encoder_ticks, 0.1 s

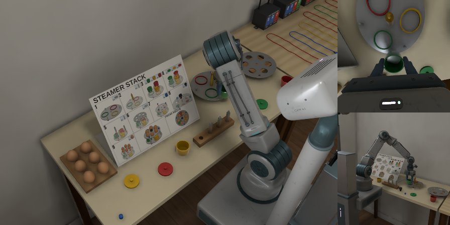R joints -1 39 -49 111 39 48 128, 442 -282 73, 0 -1 -100, -29 -96 1, 53. Torso joints 536. Base. Camera -162 700 1187, 46 -48 -75, -72 -70 0
2039,2492,1495,3306,2488,2594,3509,53,536,0,0,2048

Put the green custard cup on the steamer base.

2018,2525,1501,3236,2491,2632,3567,49,536,0,0,2048
